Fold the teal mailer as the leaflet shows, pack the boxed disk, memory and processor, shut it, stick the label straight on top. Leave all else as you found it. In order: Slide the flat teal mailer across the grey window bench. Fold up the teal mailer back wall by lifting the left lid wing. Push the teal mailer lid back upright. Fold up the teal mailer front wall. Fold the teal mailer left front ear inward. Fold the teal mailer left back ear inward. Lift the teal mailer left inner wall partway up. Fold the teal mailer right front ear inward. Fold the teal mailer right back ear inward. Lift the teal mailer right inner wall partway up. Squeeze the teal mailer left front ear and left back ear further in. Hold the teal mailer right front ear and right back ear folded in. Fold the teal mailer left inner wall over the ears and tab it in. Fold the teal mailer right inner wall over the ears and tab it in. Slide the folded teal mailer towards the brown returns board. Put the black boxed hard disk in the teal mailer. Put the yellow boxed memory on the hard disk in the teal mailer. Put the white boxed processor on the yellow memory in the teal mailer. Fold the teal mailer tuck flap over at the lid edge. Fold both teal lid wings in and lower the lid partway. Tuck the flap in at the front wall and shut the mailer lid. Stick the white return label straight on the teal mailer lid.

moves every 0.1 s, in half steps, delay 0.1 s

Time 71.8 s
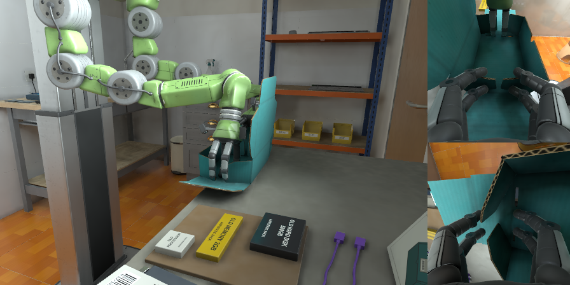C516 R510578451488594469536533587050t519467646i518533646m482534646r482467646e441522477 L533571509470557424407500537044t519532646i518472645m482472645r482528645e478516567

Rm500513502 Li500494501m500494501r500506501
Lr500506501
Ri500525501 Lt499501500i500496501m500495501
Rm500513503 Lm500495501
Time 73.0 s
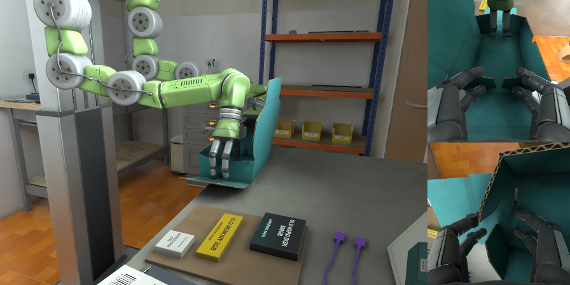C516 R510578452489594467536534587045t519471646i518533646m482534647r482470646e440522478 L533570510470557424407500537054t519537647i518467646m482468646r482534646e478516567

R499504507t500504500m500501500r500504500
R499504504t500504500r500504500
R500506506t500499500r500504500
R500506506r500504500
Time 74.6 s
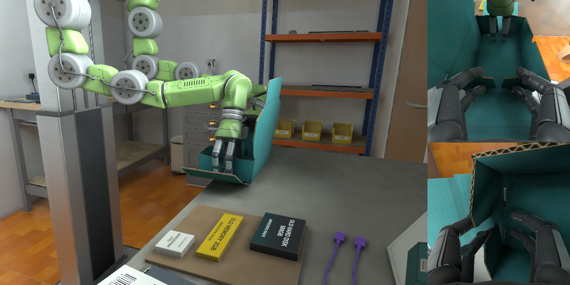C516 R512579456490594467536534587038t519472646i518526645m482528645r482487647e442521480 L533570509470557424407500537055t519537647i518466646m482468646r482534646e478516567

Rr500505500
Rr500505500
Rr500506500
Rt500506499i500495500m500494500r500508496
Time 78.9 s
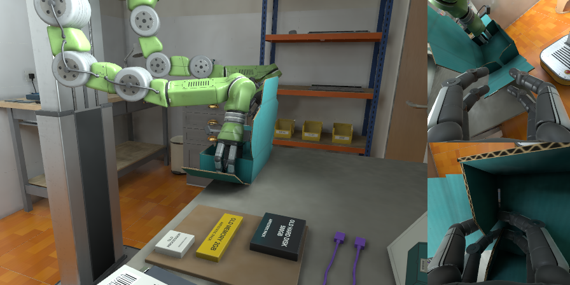C516 R513582457486594469535534587000t519490642i518504640m482513641r482500644e445519479 L546552542469556423443553562031t518523646i518477645m482477646r482522646e489510579

L510516519488520471500i500501500m500502500r500498500
L508522518488520471500t500495499i500508498m500508498r500492498
L510524516488522471500t500497500i500504500m500503500r500497500
L508528515488522471500t500498500i500503500m500503500r500498500
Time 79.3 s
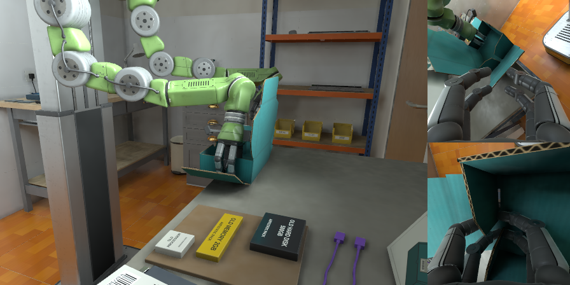C516 R513582457486594469535534587000t519490642i518504640m482513641r482500644e445519479 L548557546469555422468571563020t518519646i518482645m482483645r482517645e492513582

L508530515488520471500i500498501m500499501r500501501e511506509
L505536512489520470500i500499500
L505540510491520471500t500497499i500504499m500504499r500496499
L503544505491518474500t500499501i500501501m500501501r500499501
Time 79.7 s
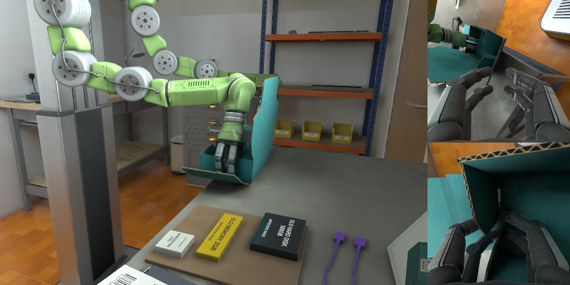C516 R513582457486594469535534587000t519490642i518504640m482513641r482500644e445519479 L549563549468555422490579560021t518519646i518481646m482482646r482518646e494514584

L503544503493514478500t500497501i500503501m500504501r500496501
L502544501494512482500t500497501i500503501m500503501r500497501
L501544498494512482500t500495500i500504500m500505500r500495500
L501544498496512480500t500494500i500505500m500506500r500494500
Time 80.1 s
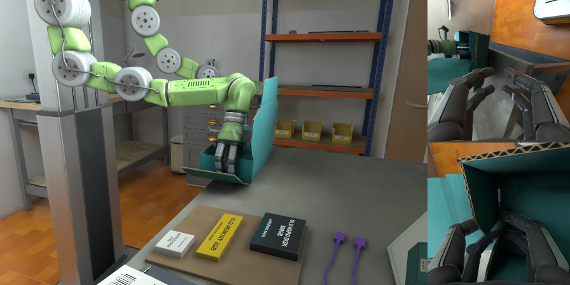C516 R513582457486594469535534587000t519490642i518504640m482513641r482500644e445519479 L549573550468555423511583554012t518514647i518486647m482487647r482513647e496520584

L501542498496512483500t500494500i500505500m500506500r500494500
L501528498496508489500t500495500i500505500m500506500r500494500
Lt500494500i500505500m500506500r500494500
Li500505500
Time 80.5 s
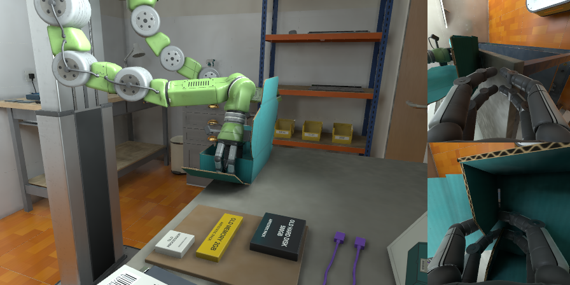C516 R513582457486594469535534587000t519490642i518504640m482513641r482500644e445519479 L549579551468555423521583551001t518508647i518490647m482493647r482507647e497522585

Lt500499500i500503500m500502499r500498499
L498498493t500498498i500503498m500505497r500495497
L491494471499500502500t500500499i500501499m500502498r500498498
L482490447495500503500m500501499r500499499
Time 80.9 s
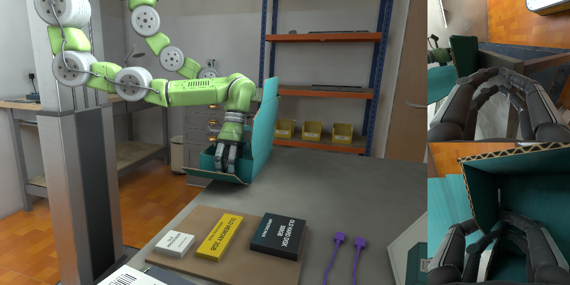C516 R513582457486594469535534587000t519490642i518504640m482513641r482500644e445519479 L549578550469555423521583551000t518506647i518493647m482494647r482506647e496522584

L475488434492500503500t500507500i500494500m500494500r500507500
L474484435492500503500t500503500i500498500m500498500r500503500
L476474439492500503500t500507500i500494500m500493500r500507500
L479462445492500503500t500502500i500498500m500497500r500502500
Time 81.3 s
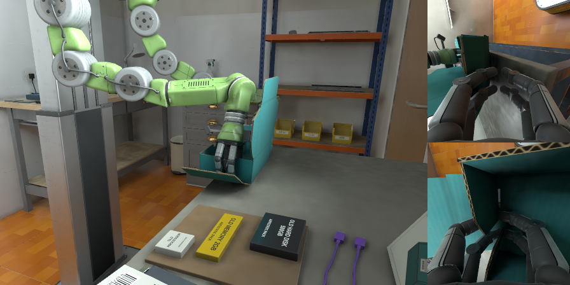C516 R513582457486594469535534587000t519490642i518504640m482513641r482500644e445519479 L543574536467550420519586547006t518511647i518489646m482490647r482511647e489527578

L481456449t500507500i500493500m500492500r500507500
L481456449496500502500t500502500i500497500m500497500r500502500
L481460449t500507500i500493500m500493500r500507500
L481468449t500510500i500489500m500489500r500511500
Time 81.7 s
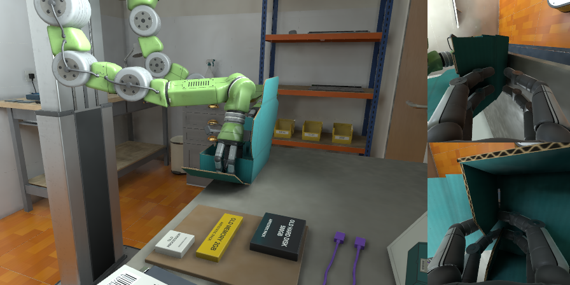C516 R513582457486594469535534587000t519490642i518505640m482513641r482500644e445519479 L539565526467548419518588544017t518517647i518484646m482484647r482516647e484528574

L482478450503500500500t500515500i500484500m500484500r500516500
L482486453506500500500t500501500i500498500m500498500r500502500
L482490453510500495500t500501500i500497500m500496500r500502500
L482494453515500495500t500502500i500497500m500495500r500503500
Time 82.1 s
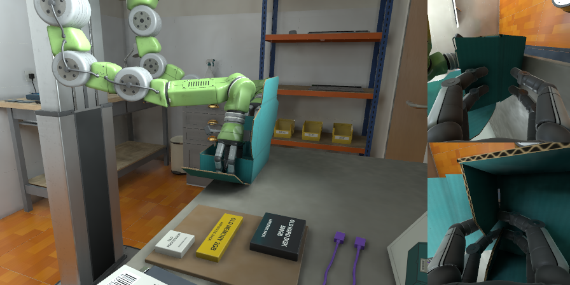C516 R513582457486594469535534587000t519490642i518505640m482513641r482500644e445519479 L536562518467550420519586547035t518526647i518475646m482475647r482526647e480529571

L484500457523500491500t500510500i500489500m500487500r500510500
L486504461532500488500t500502500i500496501m500494501r500502500
L488508468536500486500t500504499i500492500m500490500r500504499
L492508472533500486500t500504500i500490501m500489500r500505500
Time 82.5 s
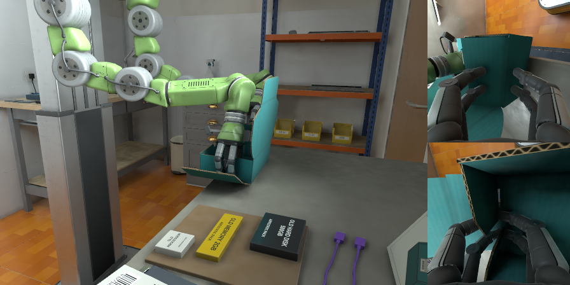C516 R513582458486594469535534587000t519490642i518505640m482513641r482500644e445519479 L533562511472566430525575561045t518531647i518470646m482469646r482531647e476529567

L496508483522500490500i500489500m500489500
Lt500503500i500491500m500497500
L500504497503500500500i500494500m500503500
Lm500505500
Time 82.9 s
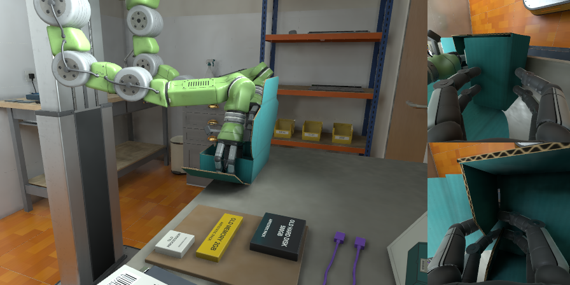C516 R513582457486594469535534587000t519490642i518505640m482513641r482500644e445519479 L532563508476576439528565570060t518536647i518460646m482460646r482536647e474529564

L501504496503500500500i500499501
L500510494511500496500i500504500m500505500
L498516490521500491500i500505500m500505500
L496518486526500491500m500506500
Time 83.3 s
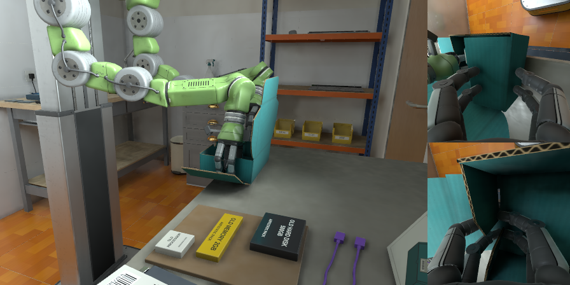C516 R513582457486594469535534587000t519490642i518505640m482513641r482500644e445519479 L532564508477579443530562573060t518536646i518460647m482461647r482536647e474529563

L496518486528500489500t500498500m500504500r500498500
L498520490528500489500i500502500m500502500r500497499
L498522493528500489500t500493499i500509499m500509499r500490498
L500522494528500489500t500486497i500520496m500520496r500479495
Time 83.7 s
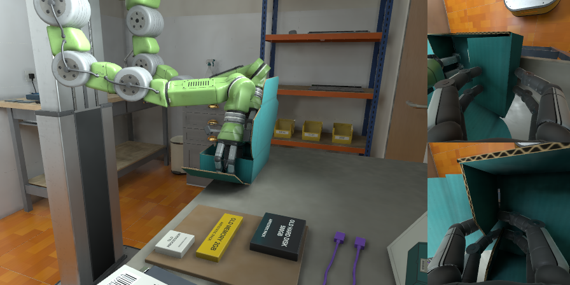C516 R513582457486594469535534587000t519490642i518505640m482513641r482500644e445519479 L531569507484591461534542584053t518533646i518464646m482464646r482532646e472529558

L500522494526500488500t500486497i500521495m500521495r500480495
L500524494525500490500t500496500i500507499m500508499r500492499
L497528492525500490500t500502501i500496502m500496502r500499501
L498532490526502491500i500494502m500494502r500501501
